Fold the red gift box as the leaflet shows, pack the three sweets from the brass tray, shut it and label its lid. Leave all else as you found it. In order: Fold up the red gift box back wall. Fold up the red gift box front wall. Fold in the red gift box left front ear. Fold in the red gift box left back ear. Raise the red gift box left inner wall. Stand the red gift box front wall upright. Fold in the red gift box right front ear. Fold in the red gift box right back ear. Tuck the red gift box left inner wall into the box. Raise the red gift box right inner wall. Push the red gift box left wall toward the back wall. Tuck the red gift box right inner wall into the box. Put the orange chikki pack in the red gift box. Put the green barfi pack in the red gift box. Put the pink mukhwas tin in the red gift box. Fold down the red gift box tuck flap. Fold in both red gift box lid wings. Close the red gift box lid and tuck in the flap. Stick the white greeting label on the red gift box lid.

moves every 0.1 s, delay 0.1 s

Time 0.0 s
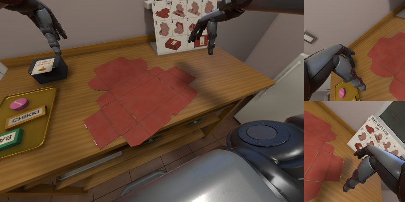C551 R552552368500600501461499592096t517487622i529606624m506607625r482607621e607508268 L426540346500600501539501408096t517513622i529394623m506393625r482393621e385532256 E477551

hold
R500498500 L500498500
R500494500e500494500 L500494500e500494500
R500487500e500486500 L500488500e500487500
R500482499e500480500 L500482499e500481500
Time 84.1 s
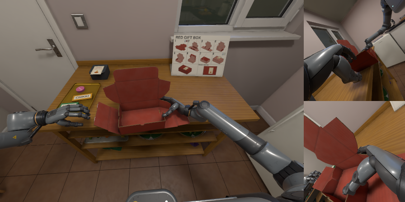C547 R513621353403511478479511597096t517481618i530613619m506614620r481614617e608598262 L420617328568571520433571480052t517488623i527419624m506419624r484419621e375541254 E496547

Rt500509503i500494502m500497501r500498501
Rt499507502i500496501m500498500
Rt499504502m500498501
Rt499500500i500500501m500500501
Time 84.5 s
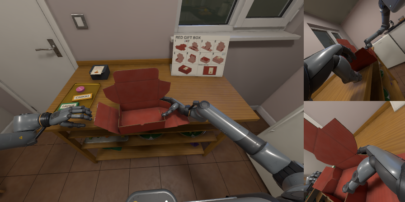C547 R513621353403511478479510597096t518484620i529609621m506611622r481613618e607599262 L420618328569570520433571481052t517488623i527419624m506419624r484419621e375542255 E496547

Ri500501500
hold
Rt498500500i500499500 L499500500
Rt498499500i500502499m500502499r500501499
Rt498498499
hold
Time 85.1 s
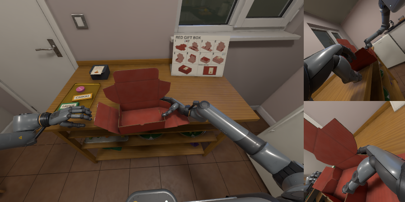C547 R513621353403511478479510597096t518483619i530610620m506613622r481613618e607599262 L420618328568570520433571481052t517488623i527419624m506419624r484419621e375542255 E496547

hold
Ri500501500
hold
L506500501
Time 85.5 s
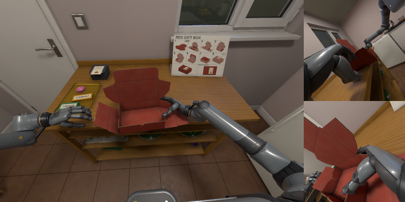C547 R513621353403511478479511597096t518481618i530612620m506614621r481614617e607598262 L420618328568570520433571481052t517488623i527419624m506419624r484419621e375542255 E496547

L514500502
L520495504499500502500
L524488505499501503500
L527483506499502505500
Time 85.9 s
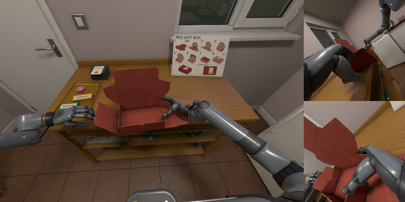C547 R513621353403511478479511597096t518481618i530612620m506614621r481614617e607598262 L427617329567571519431570480052t517488623i527419624m506419624r484419621e375540254 E496547

L530481506498502507500
Ri500498501m500498501r500501500 L530483507497502508500
Rt499500500i500500499m500500499 L528486506498503509500
Ri500498501m500499501 L526490506498504509500
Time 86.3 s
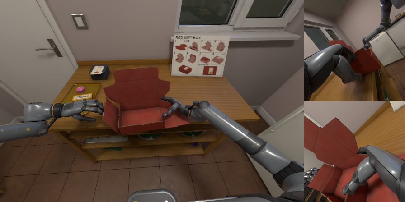C547 R513621353403511478480511597096t518481618i530612620m506613621r481614617e607598262 L439610332560579515424562481052t517488623i527419624m506419624r484419621e376536254 E496547

Ri500501499m500501499r500499500 L524493507498504507500
Ri500501500 L524497507499504506500e505496515
L524501507499503505500m500500501e506496517
L523506507499501503500
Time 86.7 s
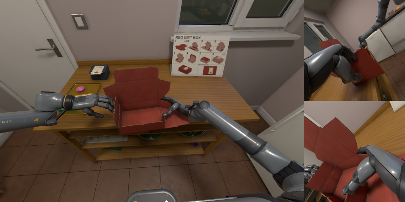C547 R513621353403511478480511597096t519481618i530612620m506613621r481614617e607598262 L450607334551585510416552484051t517488623i527419624m506419624r484419621e378534260 E496547

Rr500501500 L522511507
L519516508i500499501
Rt498501501i500498501m500498502 L514519510
Rr500499500 L509519513501501499500
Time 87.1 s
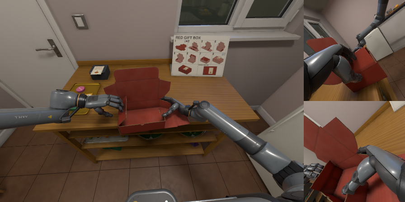C547 R513621353403511479480511597096t519481618i530613620m506614620r481615617e607598262 L458613337550586509415551484052t517488623i527419625m506419625r484419621e380538268 E496547

Rm500499501 L504516515501503498500m500499499
Ri500498501 L500510512
Rr500501500 L499504506500501499500
hold
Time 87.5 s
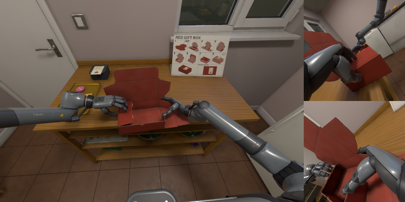C547 R513621353403511479480511597096t519481619i530612621m506612622r481613617e607598262 L460618342553585508416553487053t517488623i527419625m506418624r484419621e383542273 E496547

hold
Rr500499500 Lm500501501
L501502500500500502500t500496501i500504500m500504501r500503500
L501503500499500504500
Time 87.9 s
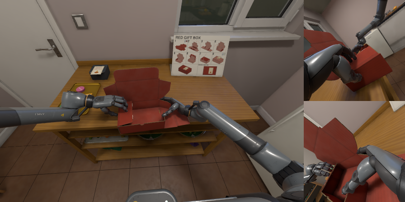C547 R513621353403511479480511597096t519481619i530611621m506612622r481614617e607598262 L460618342553584508416553488052t517487623i527419625m506418624r484419621e383542273 E496547

Rr500501500 L501503501499500505500t500495500i500502499m500501500r500503500
L501503501499500506500t501486498i499507499m500505499
L501504501499501507500t501478495i499512498m500507498
Rr500499500 L501504502499501506500t499503500i500501500m500503500
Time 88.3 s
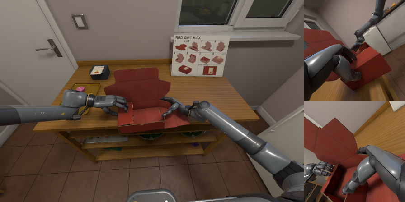C547 R513621353403511479480511597096t519481619i530611621m506612622r481615617e607599262 L460619343546588507413547487041t517479623i526423624m506420624r485422621e384540275 E496547

L502503502499500506500t499508501i500498500m500501501
L503503501499500506500t499510501
L502504501499501506500t500503501i500500501m500503501r500502500
L501504500499501506500t500498500i500502500
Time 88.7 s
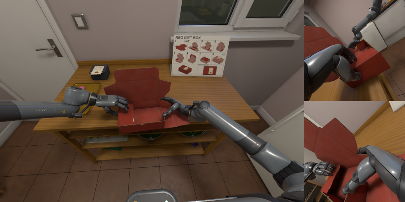C547 R513621353403511479480511597096t519481619i530611621m506612622r481614617e607598262 L461620343539592506409539487046t516485624i526423624m506422624r485422621e385538277 E496547

L500504500498500506500
L500504500498500506500r500501500
Rr500501500 L500504500499500506500m500502500
L500504500499500506500
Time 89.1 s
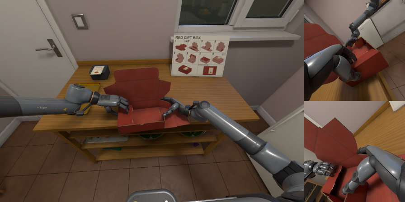C547 R513621353403511479480511597096t519481619i530611621m506612622r481614617e607598262 L461621343531595504406531487041t517482624i526425624m506425625r485424621e387535278 E496547

L500504500499500506500m500501500r500504500
L500504500499500506500t501493499i500503500m500502500r501506500
L500504500499500506500
L500504500499500506500
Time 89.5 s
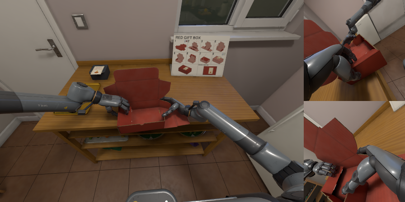C547 R513621353403511479480511597096t519481619i530611621m506612622r481615617e607598262 L461623343523597504403523487036t517479623i526426624m506426625r485429621e389533280 E496547

Rr500499500 L500504500499500506500t500496500i500503500m500503500r500503500e504497504
L499504499499500506500i500503500r500501500e503499503
L499504499499500506500t500496500i500503500m500503500r500501500e503498503
Rr500501500 L498504500498499505500t500496499i500503499m500503499r500502500e503498503
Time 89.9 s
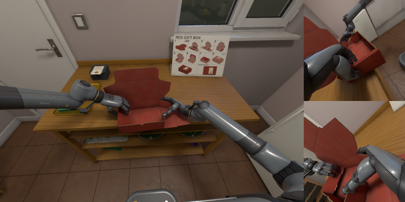C547 R513621353403511479480511597096t519481619i530611621m506612622r481614617e607598262 L460624343514599503402514487030t517475623i526429625m506428625r485431621e390531281 E496547

L498504500498500504500i500504499m500503499e502498502
L498504499499500504500t500497500e502499502
Rr500499500 L498503499499500504500t500497500m500502500r500502499e501499501
L498503499499500503500t500496500i500503500m500502500e501499501
